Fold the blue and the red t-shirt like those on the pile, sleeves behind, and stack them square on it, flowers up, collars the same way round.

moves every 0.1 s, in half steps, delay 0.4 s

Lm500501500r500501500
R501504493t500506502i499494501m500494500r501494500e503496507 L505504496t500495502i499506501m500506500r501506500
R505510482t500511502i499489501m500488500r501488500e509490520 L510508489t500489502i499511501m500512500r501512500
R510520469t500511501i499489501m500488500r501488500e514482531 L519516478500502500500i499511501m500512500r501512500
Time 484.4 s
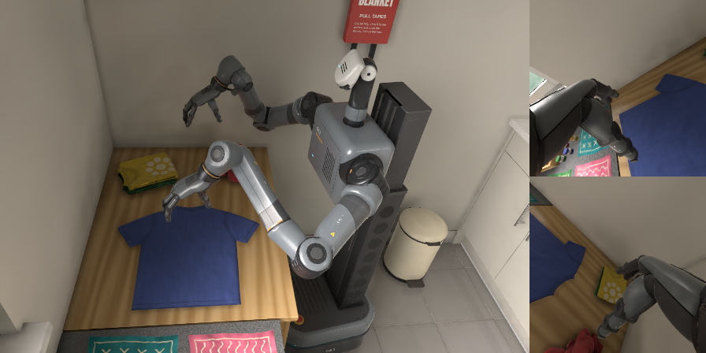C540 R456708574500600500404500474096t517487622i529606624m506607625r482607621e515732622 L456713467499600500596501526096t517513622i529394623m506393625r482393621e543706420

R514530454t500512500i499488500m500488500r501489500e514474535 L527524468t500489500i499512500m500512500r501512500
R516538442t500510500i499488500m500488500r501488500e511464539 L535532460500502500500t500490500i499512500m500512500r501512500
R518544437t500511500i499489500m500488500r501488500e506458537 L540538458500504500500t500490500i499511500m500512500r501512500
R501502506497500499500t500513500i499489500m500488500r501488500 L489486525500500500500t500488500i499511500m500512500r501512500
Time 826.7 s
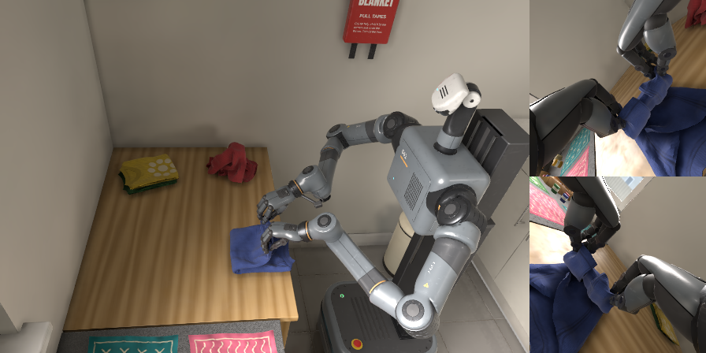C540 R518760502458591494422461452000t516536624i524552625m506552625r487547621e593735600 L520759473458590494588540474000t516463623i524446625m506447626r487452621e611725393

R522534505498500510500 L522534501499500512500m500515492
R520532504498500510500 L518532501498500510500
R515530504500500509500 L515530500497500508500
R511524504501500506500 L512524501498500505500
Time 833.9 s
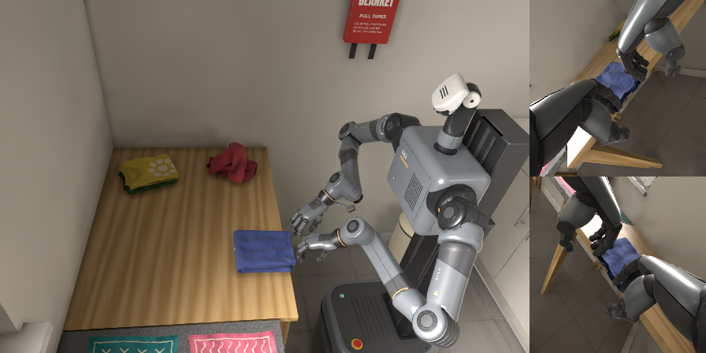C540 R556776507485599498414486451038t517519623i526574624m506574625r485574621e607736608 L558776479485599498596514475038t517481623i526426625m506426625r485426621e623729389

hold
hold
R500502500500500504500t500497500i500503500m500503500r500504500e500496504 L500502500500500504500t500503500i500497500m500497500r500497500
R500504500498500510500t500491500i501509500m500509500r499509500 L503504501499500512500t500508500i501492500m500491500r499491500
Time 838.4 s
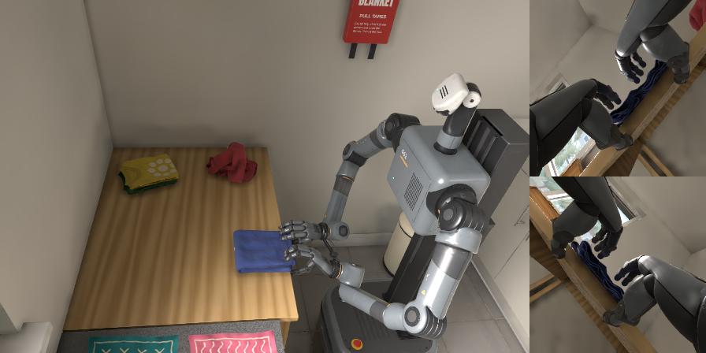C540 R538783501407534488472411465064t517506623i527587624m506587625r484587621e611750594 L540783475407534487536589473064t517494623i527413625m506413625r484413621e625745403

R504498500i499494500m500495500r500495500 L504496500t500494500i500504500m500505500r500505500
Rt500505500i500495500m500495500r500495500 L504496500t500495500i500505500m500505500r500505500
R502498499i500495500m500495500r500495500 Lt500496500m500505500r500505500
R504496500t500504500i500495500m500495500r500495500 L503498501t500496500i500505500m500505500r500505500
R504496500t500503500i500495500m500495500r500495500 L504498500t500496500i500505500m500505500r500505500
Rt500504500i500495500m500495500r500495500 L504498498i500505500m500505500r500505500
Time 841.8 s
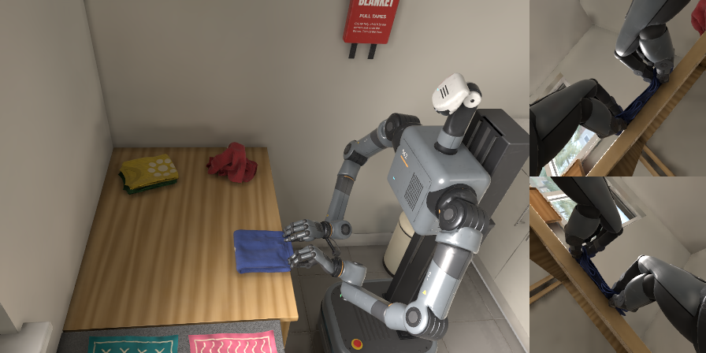C540 R540781501407535488471411465002t516533625i524551625m506551626r487548621e612750595 L541781475407534487536589474001t517466624i524449625m506449625r487453621e625744402

R498478501500500496500 L500478500502500495500
R497476499500500496500t505535485i499482492m500487493 L497476499500500496500
R497476499500500496500t503528490i499486495m500490495 L496476500500500496500
R496480500502500495500t503524492i499489496m500491496 L494478501502500495500
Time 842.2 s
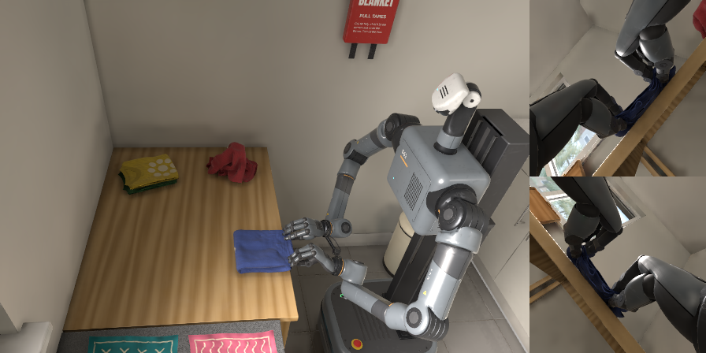C540 R540779501407534488472411465001t516534625i524551625m506552627r487548621e612749595 L542778475407534487536589473001t517466624i524449625m506449625r487453621e625743400

R493482499 L493482499500500496500
R493486499501500497500 L493486499500500496500
R496490500 L496490500
R498494501499500498500
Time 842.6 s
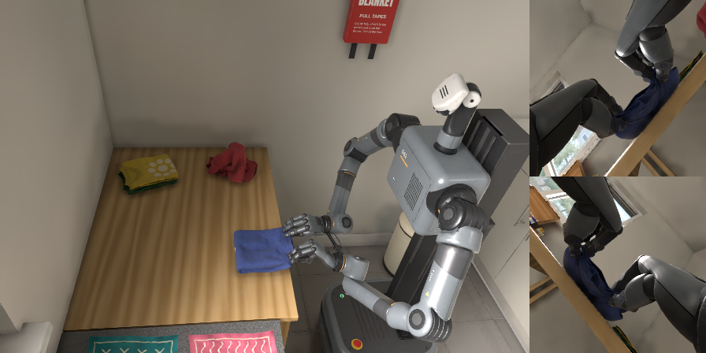C540 R539774501408538488468412465002t516533625i524551625m506552627r487547621e612748598 L541773475408538488540588474001t517466624i524449625m506449625r487453621e625741398

L500500500
hold
hold
hold
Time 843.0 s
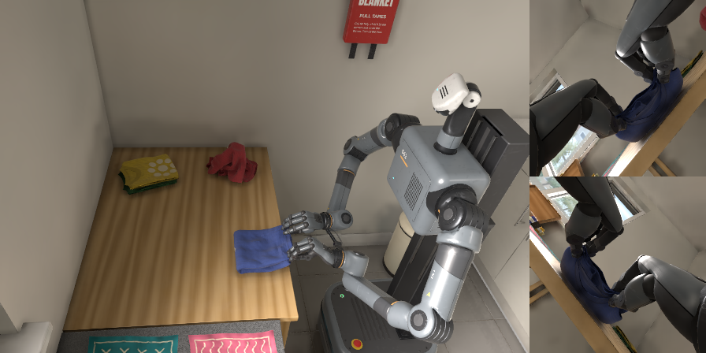C540 R538771501409540488466413464002t516533625i524551625m506552627r487547621e612747598 L540770475409541488543587475001t517466624i524449625m506449625r487453621e625740397

R495492498501500497500 L496492500500500496500
R490482498501500493500 L490482498501500493500
R484472499500500487500e491490509 L486472498501500488500
R479464498501500484500 L480464496501500484500
R474456496502500481500 L474456496502500479500e488476483
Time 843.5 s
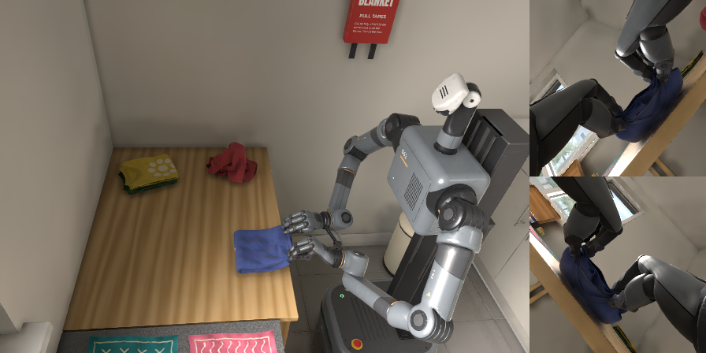C540 R538771501409541488466413464002t516533625i524551625m506552627r487547621e612747599 L540770475409541488542587475001t517466624i524449625m506449625r487453621e625740397

R472452495503500479500 L470454496502500479500
R468454497503500477500 L468454497503500479500
R467456495503500477500 L468456497503500477500
R467460495503500477500t503528490i499487495m500490495 L467460495503500477500
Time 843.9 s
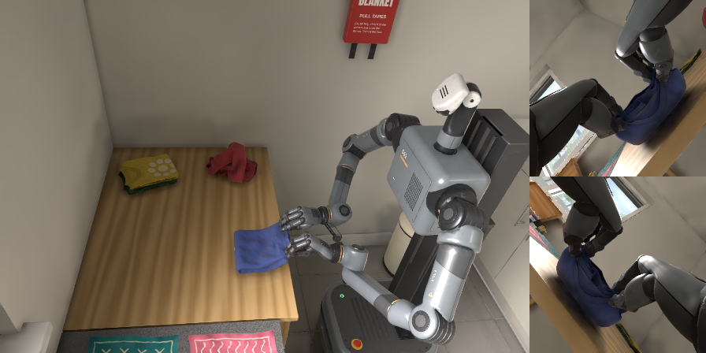C540 R535766500413549489458417464002t516533625i524551625m506551627r487547621e610746600 L537765475413548488550583476001t517466624i524449625m506449625r487453621e625737395

R467464495503500477500t504532488i499485493m500489494 L464464494503500477500
R465468496501500478500t504535486i499483493m500488494 L463470495503500477500e468472497
R463472495502500479500t505538484i498481491m500487493 L463472495503500477500e466470498
R461474496503500479500t504534486i499482492m500488494 L462474493503500477500e467470500
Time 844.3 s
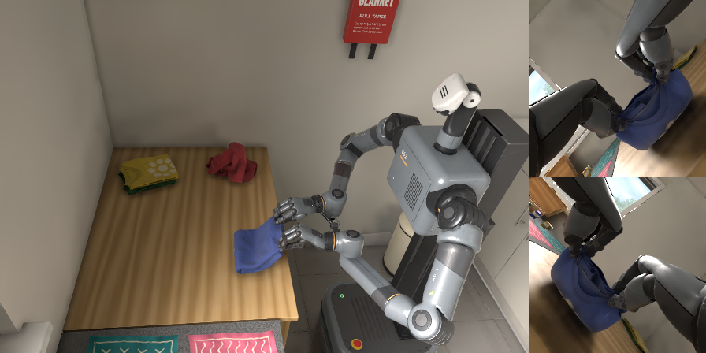C540 R528756499423563490445426462002t516533625i524551625m506551627r487547621e607745599 L530756474423563489563574478001t517466624i524449625m506449625r487453621e621733392

R462476493503500477500t504531488i499485493m500489494 L460476494503500477500e465470500
R460474494503500477500t505534486i499483492 L460476494503500477500e464468503
R461474496503500477500t505537484i498481491m500487493 L460474494503500479500e465468505
R461472496503500477500t506540481i498479490m500486492 L463472497503500479500
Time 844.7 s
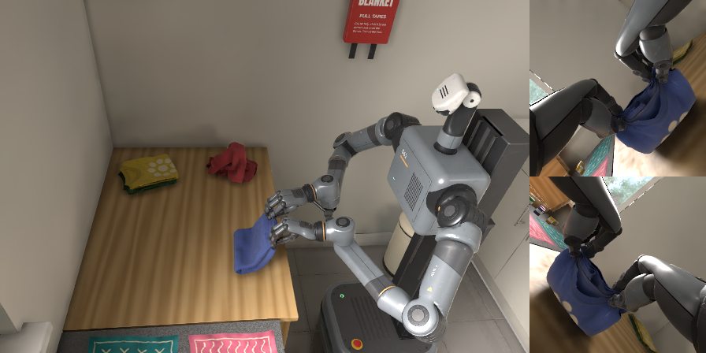C540 R521750498435575491433437460001t516533625i524551625m506551627r487547621e599742597 L522749473435575491575562479001t517466624i524449625m506449625r487453621e615727392

R463468495503500477500t506541480i498478489 L463468497503498477500
R461460496503498477500 L463462497503498477500
R460456499503496477500 L464456499503496477500
R461450500503494479500e453448484 L465452500503494479500
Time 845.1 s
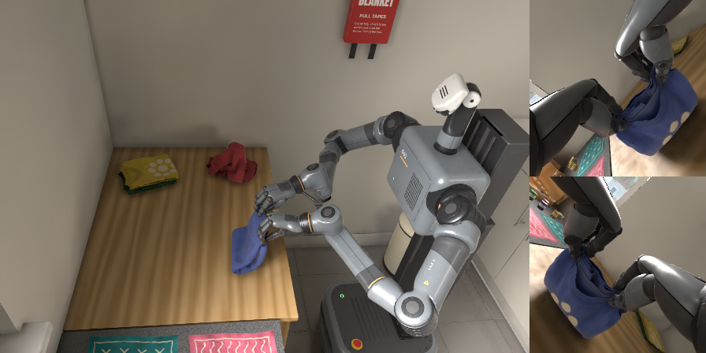C540 R512745497449585493424451459001t516534625i524552625m506551627r487547621e588737593 L514744471449586493585549480001t517466624i524449625m506450625r487453621e607720392

R463450501503494479500 L469452503503494479500
R472456506502494479500 L476456506502496481500t505463483
R485466511503494483500t505539483i498480491m500487493 L486466513503496483500
R495472522504494489500t505536485i498481492 L499474522503494488500
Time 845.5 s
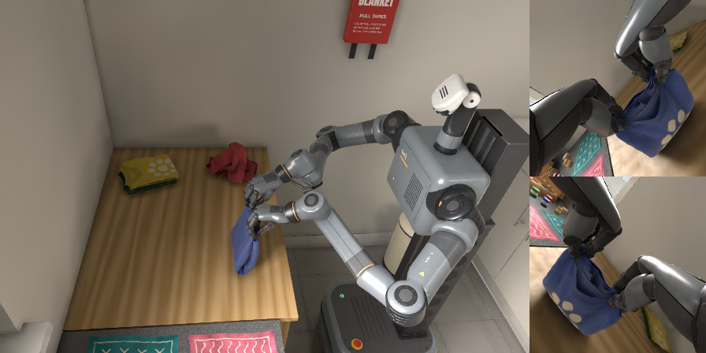C540 R504737496464593495417466456001t516534625i524551625m506551626r487547621e578729588 L506736471464593495592534483001t517466624i524449625m506450625r487453621e599712395

R502476530504494494500t504528490i499486494m500490495 L510478531504494494500e479484521
R508480538505494496500t503524492i499488496m500491496 L520480539505492496500
R513480543505494496500 L529482549505492496500
R517484547506494495500 L532484556505494496500
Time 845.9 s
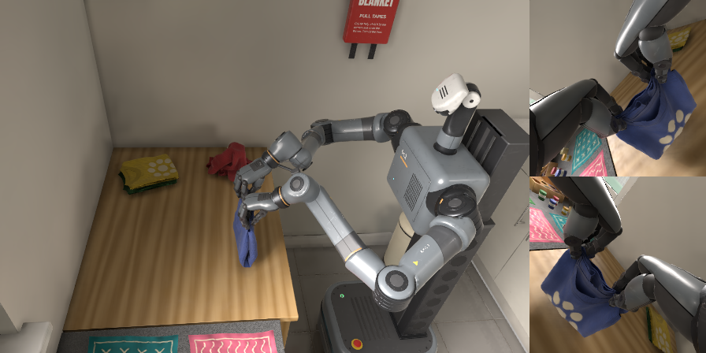C540 R498728498479598496415480452001t516534625i524552625m506551626r487547621e571719586 L502727472479598497597521487001t517466624i524449625m506450625r487453621e591706400

R518486549506494495500 L533486558505494496500
R516486550504492494500 L535488559505494496500
R516488550504492494500t503526492 L535490559504494494500
R515492548505494496500 L532494556504492494500
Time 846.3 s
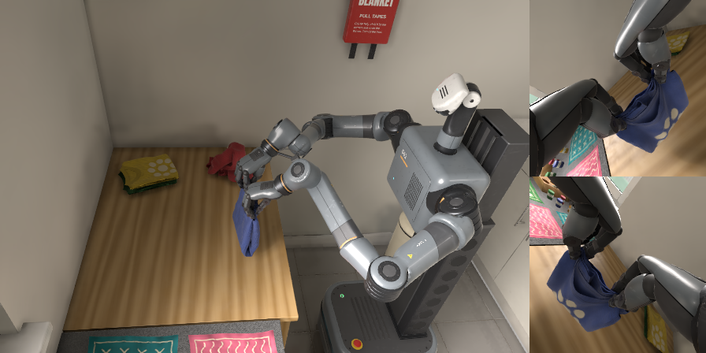C540 R500723506483599499416485447002t516533626i524550625m506551626r487547621e572716591 L506723481483599499598517493001t517466624i524449625m506450625r487453621e586704405

R514494546505494496500 L529494550505492496500
R514496544506492495500 L529494549505494496500e483492534
R513496543506492495500 L527494549505494496500
R513494543505494496500 L526496548505494496500
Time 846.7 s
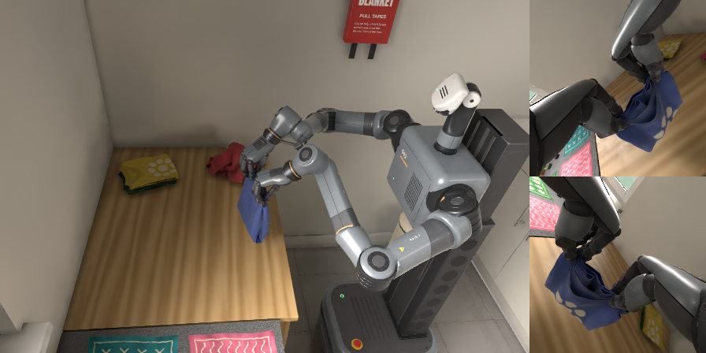C540 R503721517487599502419490442002t516532626i524550625m506551626r487547621e576713598 L513721494487599502599513498001t516466624i524449625m506450625r487453621e582704413

R512496545504494494500 L527498549506494495500
R512496545506494493500 L527496549506492493500
R511496543506494495500 L527496549504492494500
R513496543505492496500 L527496549505494496500
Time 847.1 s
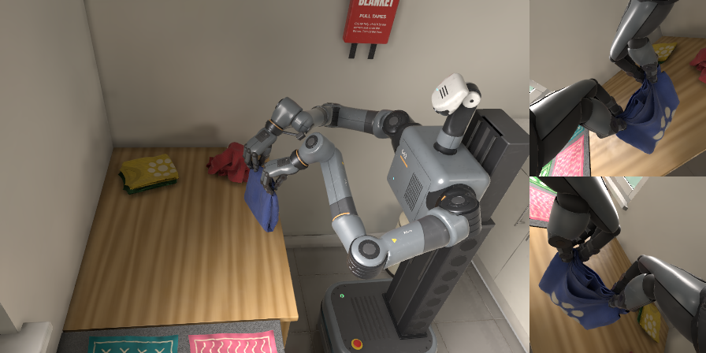C540 R506720527490599505422495438002t516532626i524550625m506551626r487547621e580711605 L519719505490599505599510504001t516466624i524449625m506450625r487453621e577703421

R513498543505492496500 L527498549505494496500
R511498539505494496500e521482521 L525498546505494496500
R509498535505496496500e516482517 L522498538503496497500
R507498525503496497500 L517498527504496498500
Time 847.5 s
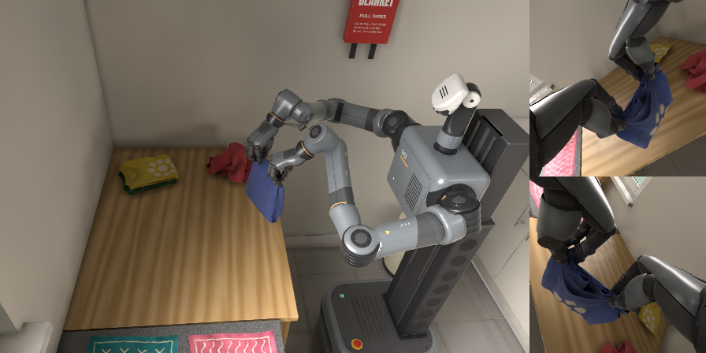C540 R509719537494599508425501434002t516532626i524550625m506551626r487547621e585709610 L525719516494599508599505510000t516466624i524449625m506450625r487453621e575703430

R506500517 L513500518
R501500508502498499500 L506500508
hold
L499500498499500498500
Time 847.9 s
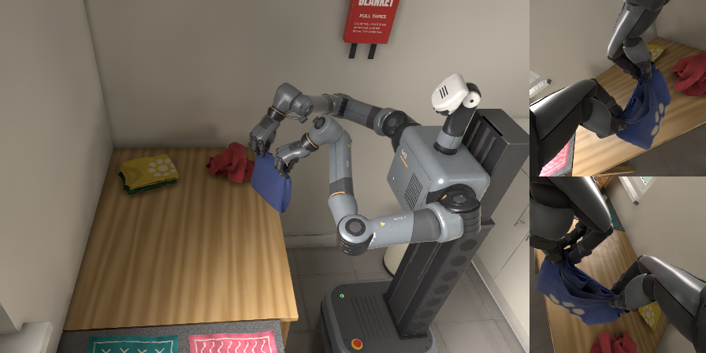C540 R511719545496599511428505431002t516532626i524550625m506551626r487547621e589706614 L531719527497599511599502514000t516466624i524449625m506450625r487453621e573703439

R500500500
hold
hold
hold
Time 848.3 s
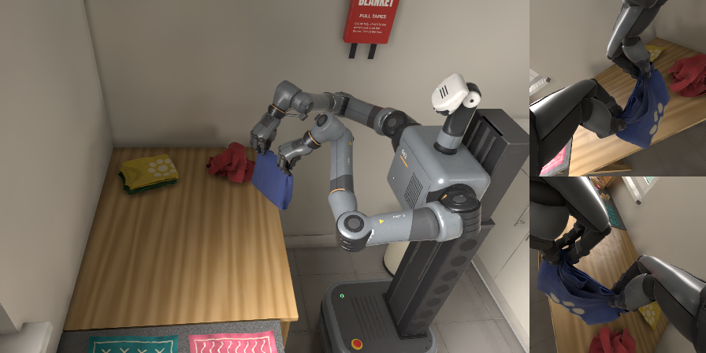C540 R512719548497599512429507429002t516532626i524550625m506551626r487547621e591705615 L532719529497599512599501515000t516466624i524449625m506450625r487453621e573703442

hold
hold
hold
hold
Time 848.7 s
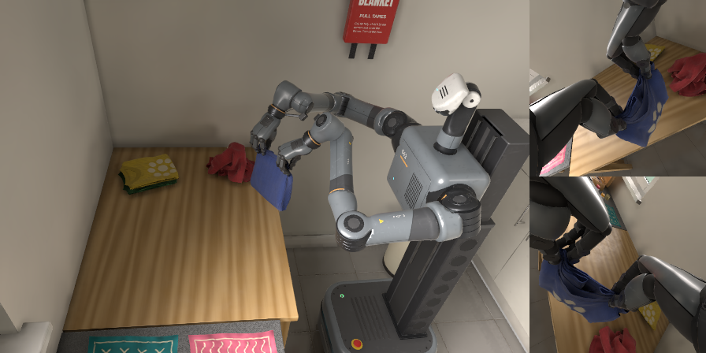C540 R512719548497599512429507429002t516532626i524550625m506551626r487547621e591705615 L532719529497599512599501515000t516466624i524449625m506450625r487453621e573703442

hold
hold
hold
hold
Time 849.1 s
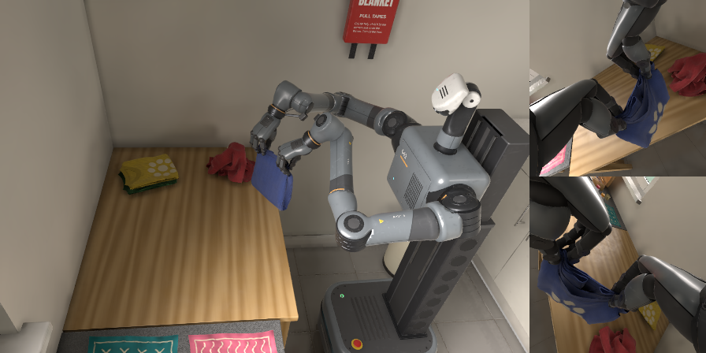C540 R512719548497599512429507429002t516532626i524550625m506551626r487547621e591705615 L532719529497599512599501515000t516466624i524449625m506450625r487453621e573703442

hold
hold
hold
hold
